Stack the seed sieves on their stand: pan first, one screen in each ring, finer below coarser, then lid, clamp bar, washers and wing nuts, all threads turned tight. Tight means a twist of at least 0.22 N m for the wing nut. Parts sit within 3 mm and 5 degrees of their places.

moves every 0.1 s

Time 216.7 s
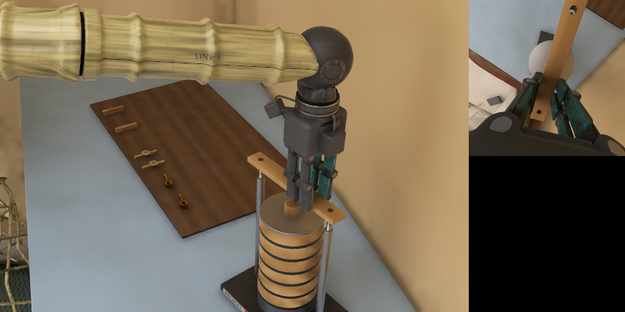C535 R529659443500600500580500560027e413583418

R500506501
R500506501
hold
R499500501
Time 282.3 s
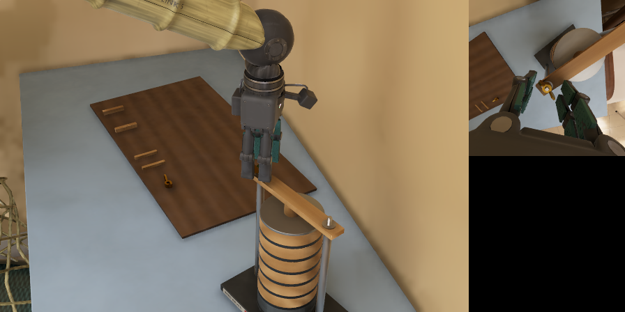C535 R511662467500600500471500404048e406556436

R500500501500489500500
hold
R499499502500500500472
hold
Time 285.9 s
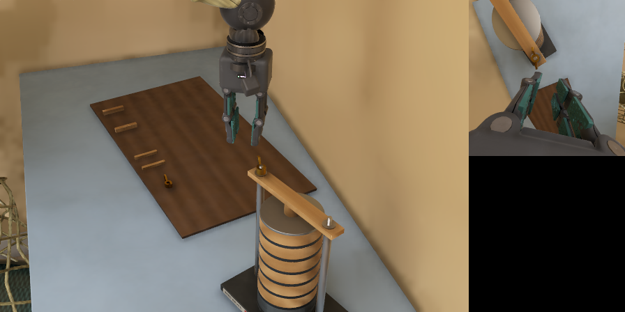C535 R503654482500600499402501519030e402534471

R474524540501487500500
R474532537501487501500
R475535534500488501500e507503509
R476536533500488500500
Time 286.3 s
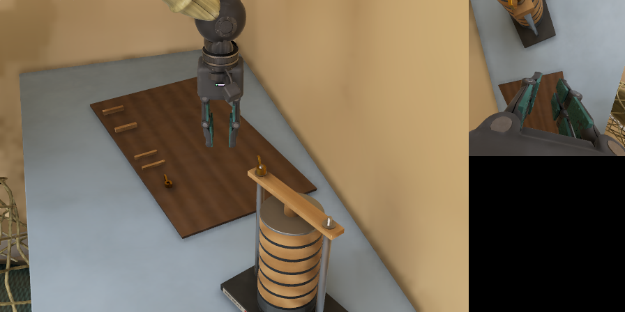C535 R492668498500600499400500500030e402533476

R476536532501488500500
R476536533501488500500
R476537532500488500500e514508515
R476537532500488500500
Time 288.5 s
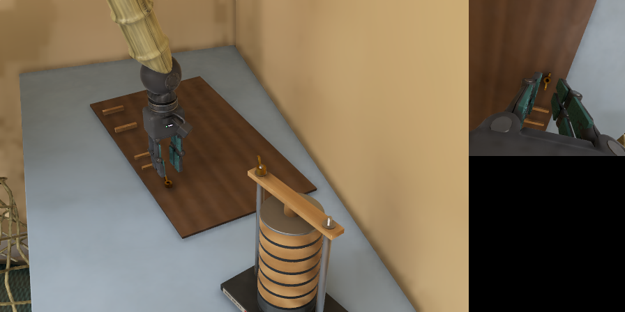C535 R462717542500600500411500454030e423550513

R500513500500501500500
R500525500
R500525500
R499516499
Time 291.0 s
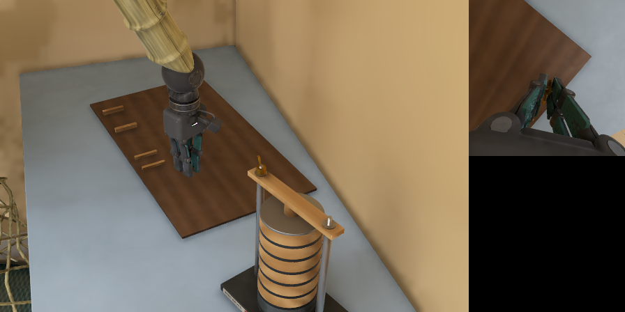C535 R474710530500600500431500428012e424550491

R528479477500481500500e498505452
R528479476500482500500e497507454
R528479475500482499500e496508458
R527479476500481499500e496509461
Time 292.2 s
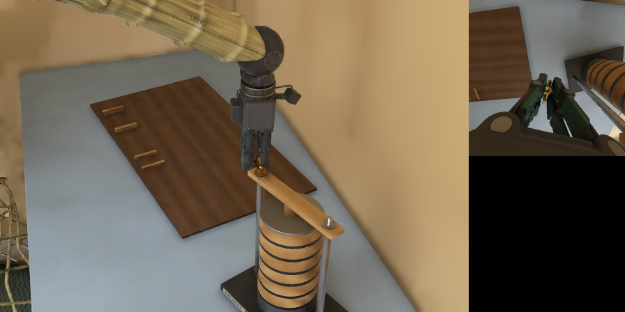C535 R511681495499600500512501401012e420564445

R527479476500482499500e501512485
R526480475500482499500e501512487
R526479475500481499500e502512489
R524479472499481500500e501512489
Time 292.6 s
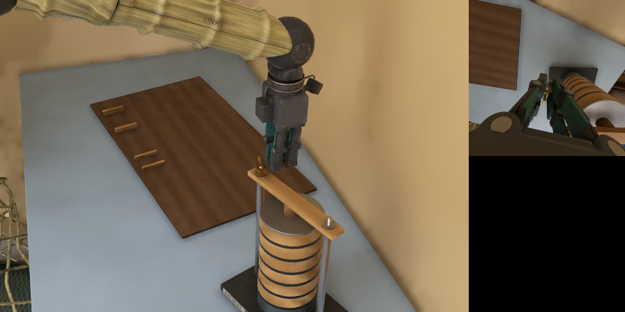C535 R523672483500600500540500408012e420570439

R522479471499482500500
R520480469500482499500
R518480468500481499500
R515481465500481500500
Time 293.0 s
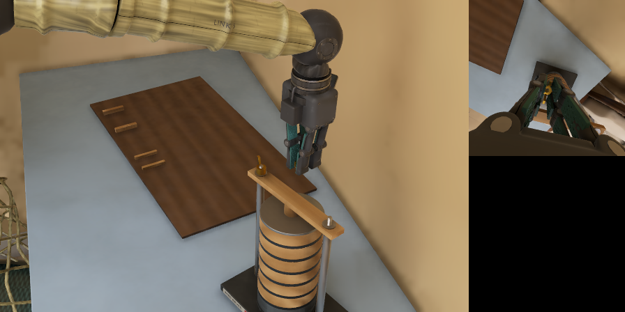C535 R531663469500600500564500423012e420574434

R514483464500482500500
R513486462500482499500e498511487
R511488460499483499500e498513486
R509492459499489500500
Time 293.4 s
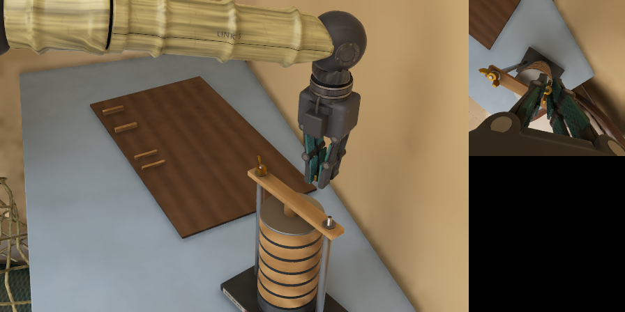C535 R535657451500600500581500442012e419579429

R507495461
R506497471
R503498481500498499500
R501499492500488499500
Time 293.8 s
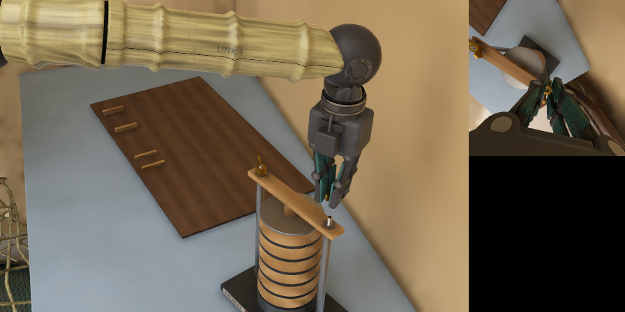C535 R537656440500600501584500446012e419582426

R500499498500477499500
R500500501499473500500e500507495
R500500501499474500500
R500500501500484500500
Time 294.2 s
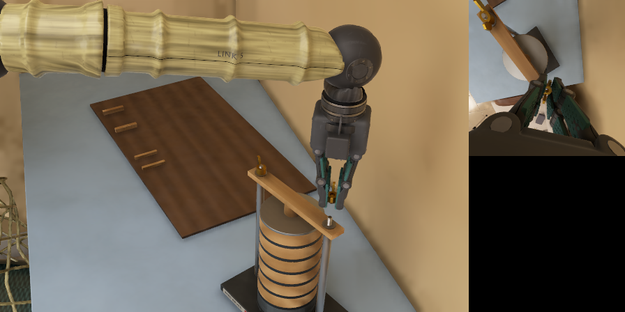C535 R538657439500600500598500480012e419585424

hold
hold
R499499501500500500500
hold
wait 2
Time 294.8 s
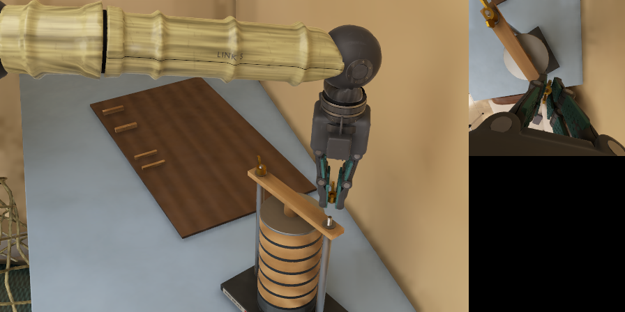C535 R537657439500600500598500482012e419585424

hold
hold
R500498501
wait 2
R499499501
hold
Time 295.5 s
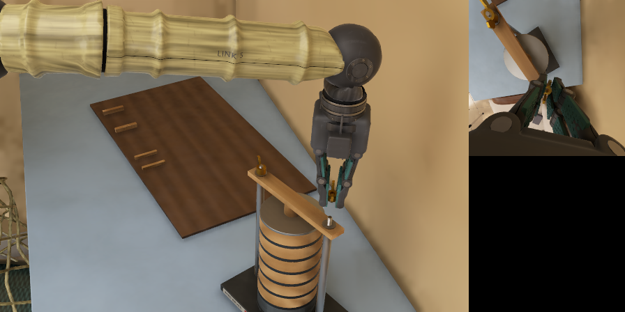C535 R537656440500600500598500482012e419585424

hold
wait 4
R498501492
R497504483
R497504483
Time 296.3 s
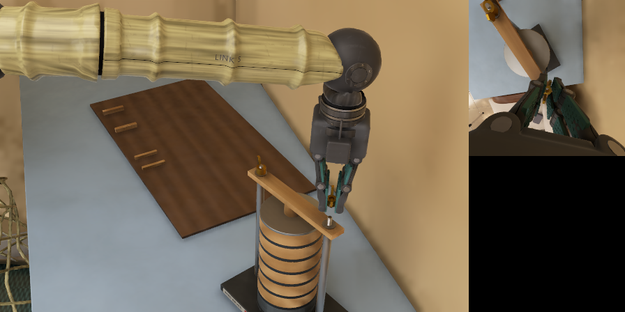C535 R537657436500600500598500482012e418585423

R498504488
R499504495
R499504500
R499505502
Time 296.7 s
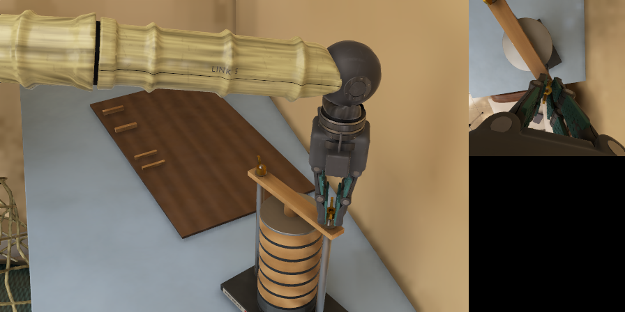C535 R536659433500600500598500482012e418586421

R499505501
hold
hold
R500499501
hold
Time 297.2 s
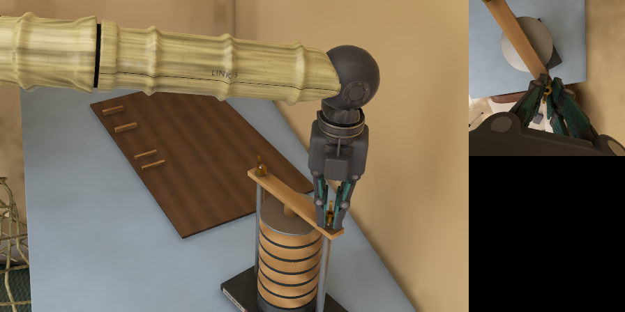C535 R536661433500600500598500482012e418587421

R500500501
R499502501
R499504501500502500500
R500503500500511500500
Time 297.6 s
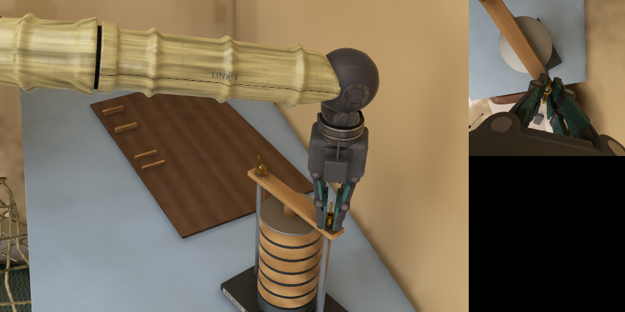C535 R536662433500600500598500479012e418587421

R499501500499523500500e500498502
R499500500499538500500
R499500500500548501500
R499500500500552501500e502490508
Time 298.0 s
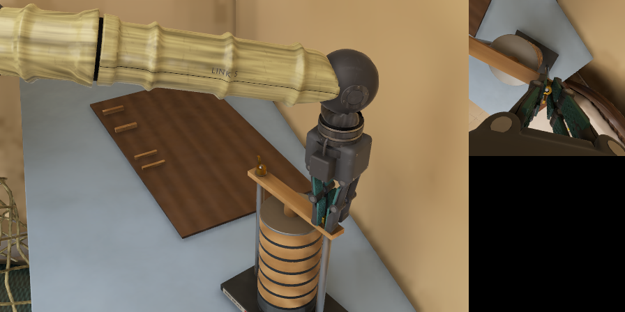C535 R536662433500600500569500428012e418585423

R499500500499553501500
R499500500499553501500e502490510
R499500501500553501510
R499500500500553501508
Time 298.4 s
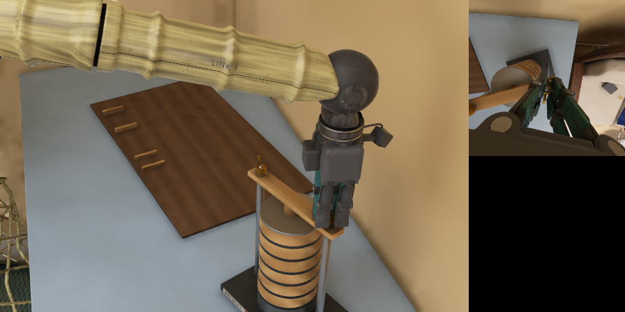C535 R536662433500600501496501400018e418580427

R499500500499553501500e503489513
R500499501499554501500
R500499501499554500500
R500499500499554500500e502488515
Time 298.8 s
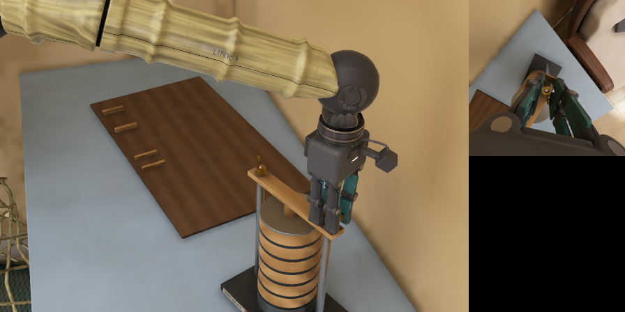C535 R536663433500600500425500434020e420575433

R499499501500554500500
R499499500500554500500
R499499500500554501500e504490517
R499499501500554501500
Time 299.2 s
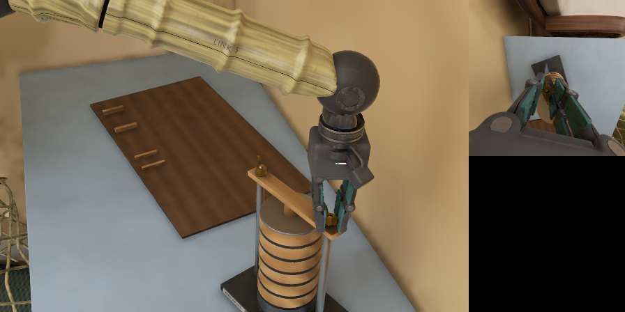C535 R536662433500600501400500509020e421570440

R499500501499554500500e504490519
R499499501499554500500
R499499500500554501500
R500499500500554501500e506493522
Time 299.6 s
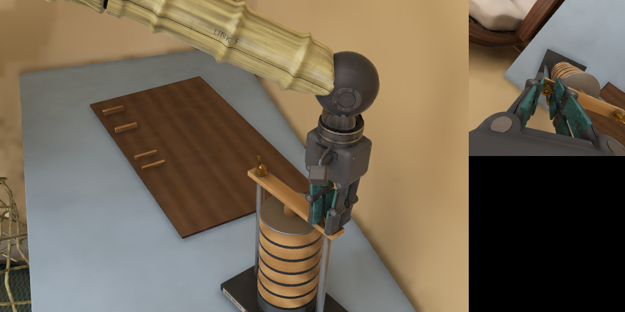C535 R536662433500600501431499572020e424566449

R500499501499553500500
R500499500499538500500
R500499500499516500500
hold
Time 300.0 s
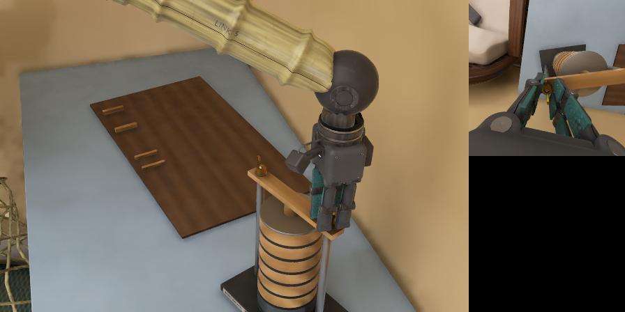C535 R536662433500600500478500598020e426564457

R500500500500500500500
hold
R499500500500500500528
R499500500500492500500
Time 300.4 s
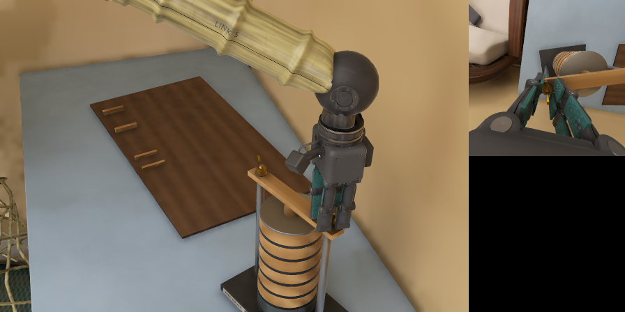C535 R536662433500600500477500597024e426564457

R500499500500481500500e497503489
R500499501500467500500
R500500501500454500500
R500499501500448500500e494508477
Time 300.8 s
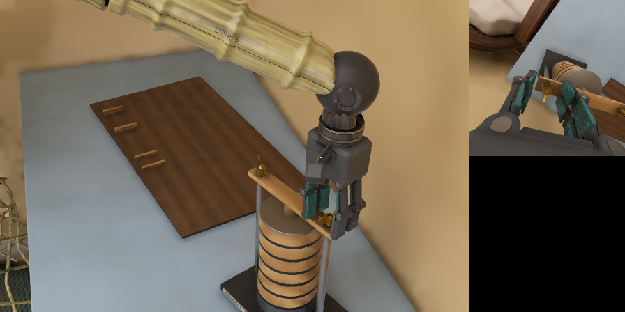C535 R536662433500600500429500570048e424566451

R500499501501447499500
R499499500501447499500
R499500501500447500500e495510480
R500499502500447500500
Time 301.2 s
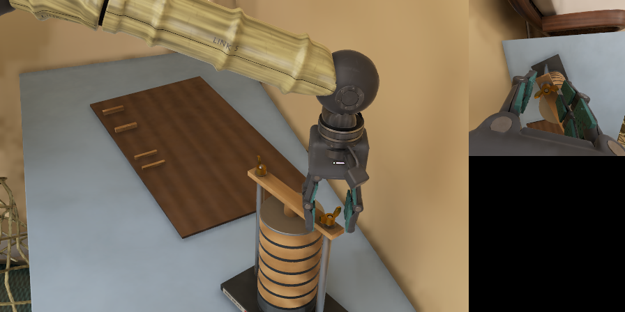C535 R536662433500600500400500498048e422570441

R500500501500447500500
R499499500501447500500e496512482
R500499501501447500500
R500499500500447499500
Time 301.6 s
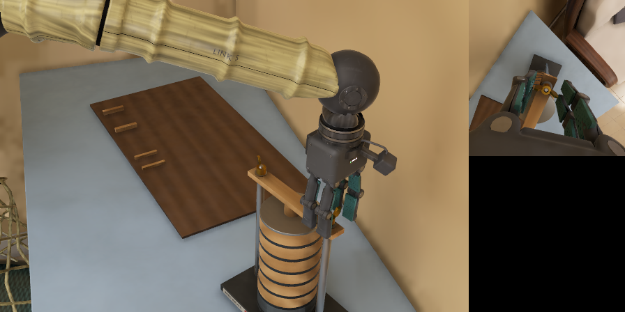C535 R536662433499600500425500434048e420575434

R500499501500447499500e497512484
R499499501500447500500
R499500501500447500500
R500500501501447500500e498512488
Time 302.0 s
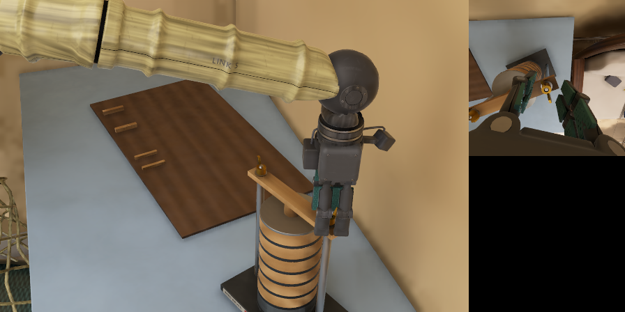C535 R536662433500600500506500400048e419579428

R500499501501447500500
R500499500500447499500e499512489
R500499501500447499500
R499499501500447500500
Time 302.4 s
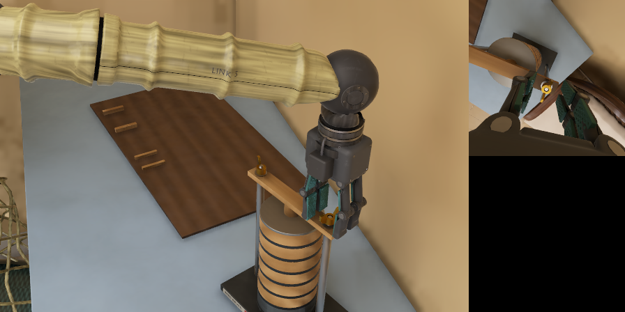C535 R536662433500600500576500435048e418584423

R499499502500447500500e499512491
R500500501500447500500
R500500500501447500500
R500499501501447499500
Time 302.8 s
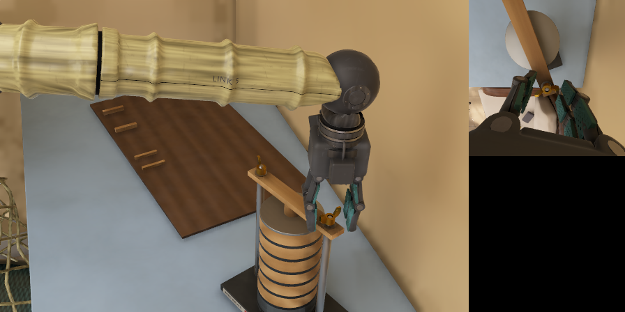C535 R536662433500600500600500509048e418589420

R499499501500447499500e499510492
R499499501500447499500
R500500500500447500500
R500500501500447500500e501510495
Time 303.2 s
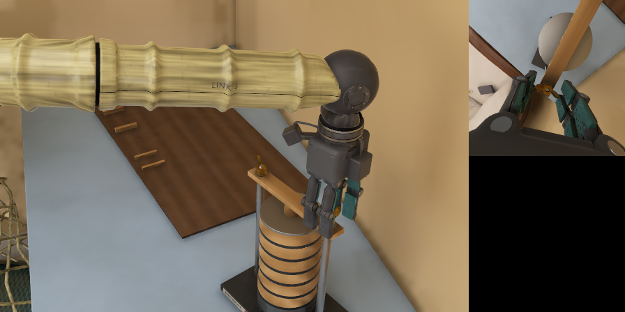C535 R536662433500600500563500578048e417592418

R500499501500449500500
R499499501500463500500
R499499501500483500500
hold
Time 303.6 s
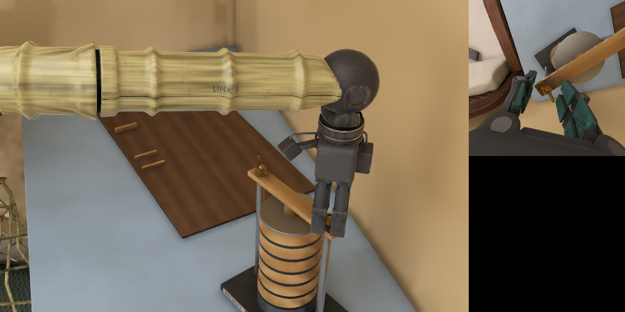C535 R536662433500600500523500597048e417595416

R500499501500500500472
hold
hold
hold
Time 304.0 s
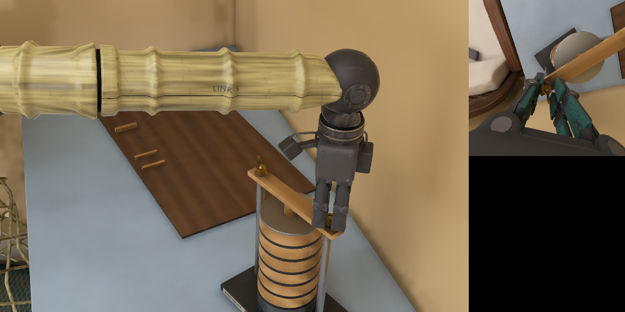C535 R536662433500600500523500597021e418595416

hold
hold
R500500501500522500500
R500500501500544500500e499485508
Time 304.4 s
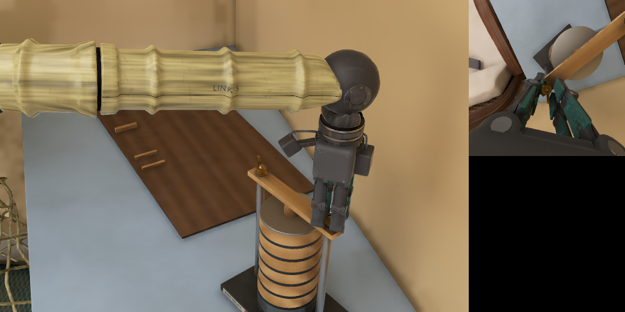C535 R536663433500600500544500590021e418594417

R499499501500552500500
R499498501499552500500
R499499500499553500500
R500499500500553500500e501490507
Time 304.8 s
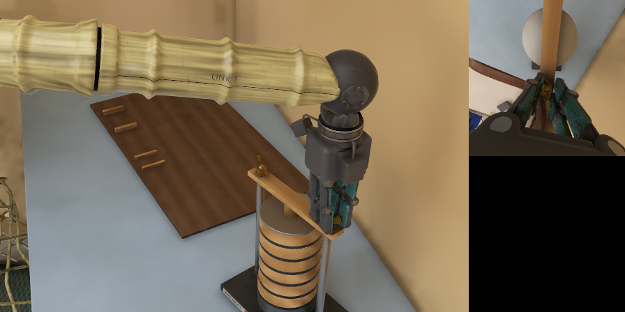C535 R536662433501600500595499531021e417587421

R500499501500552501500
R499499501500552501500e501491508
R499499501499553500500
R499499501499553500500
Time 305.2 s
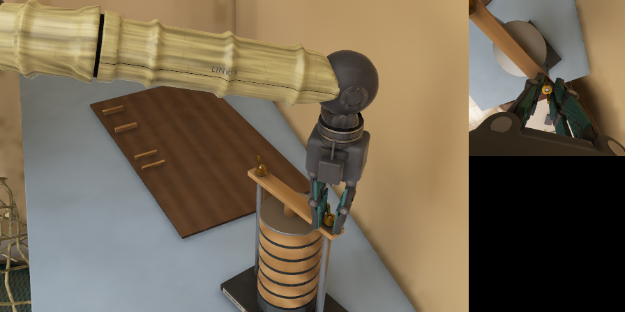C535 R536663433500600500589500454021e418583424

R500499501500553501500e502490510
R500499501500554501500
R499499500499555501500e502489511
R499499500499555500500
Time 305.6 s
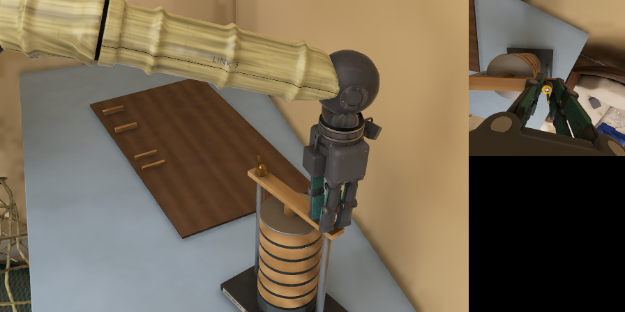C535 R536662433500600500528500404021e419578429

R500499501499555500500
R500499501500555500500e503489515
R500499500500555500500
R499500500500555501500
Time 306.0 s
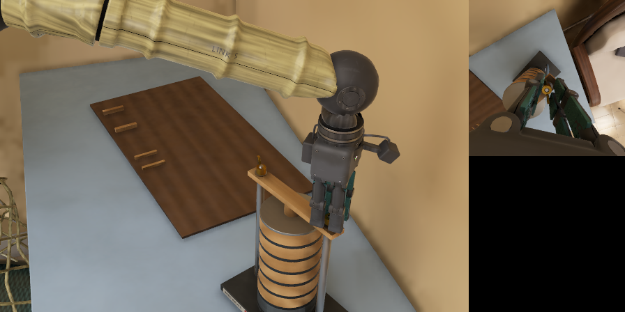C535 R536662433500600500448500415021e420573435

R499499500499555501500e504489518
R500499500499555501500
R499499500499555500500
R499500500499555500500e504490520
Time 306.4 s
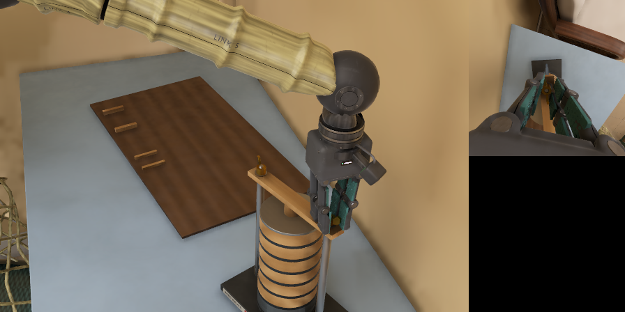C535 R536662433500600500402500481021e422568444

R499500501500555500500
R499499501500555501500
R499499500500555501500e507492523
R500499501499555500500
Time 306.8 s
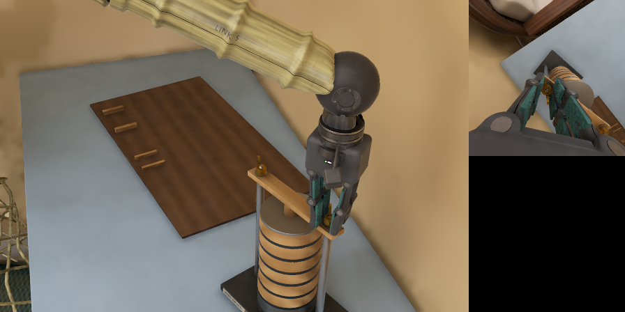C535 R536662433500600501420499560021e425565453

R499499500499555500500e506494524
R500499500499555501500
R500500500499543500500
R500500500499521500500
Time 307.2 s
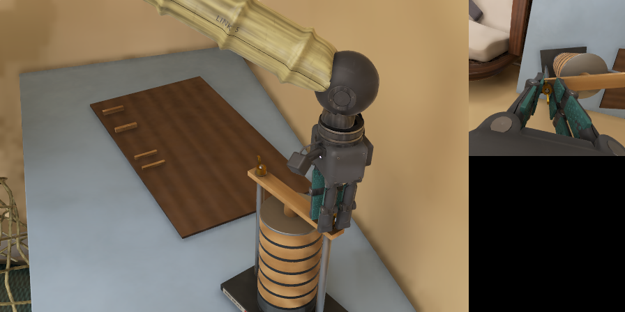C535 R536662433500600500476500597021e428563464

R499499500500505500500
hold
R500500500
R500500500500494500527
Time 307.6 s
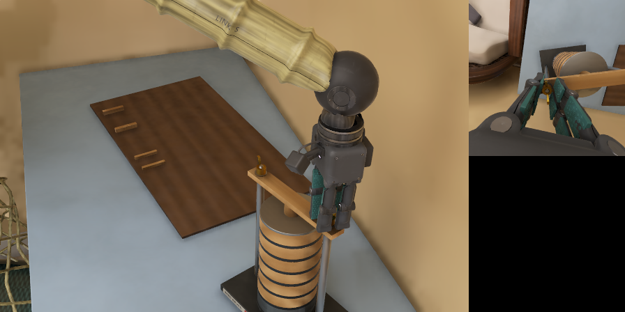C535 R536662433500600500477500597021e428563464

R500500500500483500500e497501489
R500500501500470500500
R499499500500457500500
R500499501500449499500e493505476
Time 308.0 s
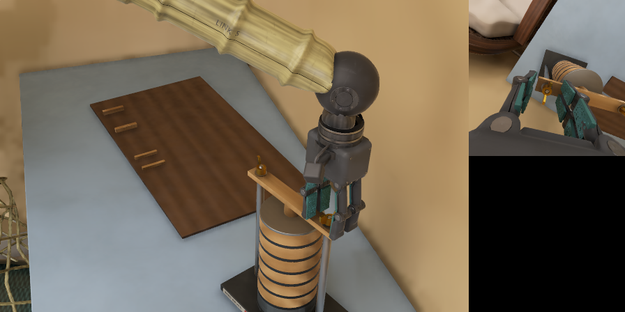C535 R536662433500600500431500573048e426564459

R500499501501447499500
R499499501501447500500
R500499501500447500500e495507477
R500499502500447500500
